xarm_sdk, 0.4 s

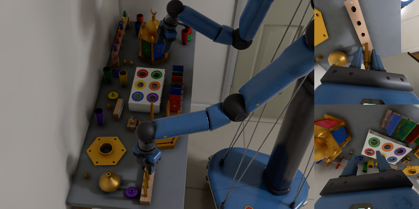R 467 -379 213, 22 -9 -97, -21 97 -14, 54. L 625 220 108, 0 0 -100, -71 71 0, 27. Base. Camera 724 1082 1404, -11 -67 -73, -99 16 0
right.set_servo_cartesian([467.4, -378.5, 212.8, -171.6, 11.3, -165.8])
right.set_gripper_position(490)
left.set_servo_cartesian([625.2, 220.1, 108.2, 179.9, 0.0, -135.0])
left.set_gripper_position(244)
base.move(0.0, 0.0, 0.0)

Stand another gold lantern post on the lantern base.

right.set_servo_cartesian([467.0, -378.7, 212.9, -171.6, 11.4, -165.8])
left.set_servo_cartesian([625.6, 220.1, 103.3, 180.0, 0.1, -135.0])
left.set_gripper_position(0)
base.move(0.0, 0.1, 0.0)
